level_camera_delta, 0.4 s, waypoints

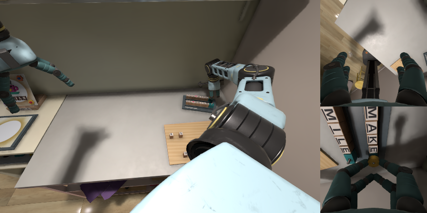R 357 584 592, 32 94 -7, 21 0 98, 18, tips 18 -17 131, 19 17 131, -19 6 127, -19 -4 126. L -320 231 254, 0 100 0, 68 0 74, 112, tips 19 66 131, 19 -66 131, -19 -66 131, -19 66 131. Base. Camera 1456, 0 76 65, 100 0 0

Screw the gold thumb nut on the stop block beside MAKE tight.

R498499496501537499485t501526487i499463478m500477484r500523484 L500500500500500500500 B500500500
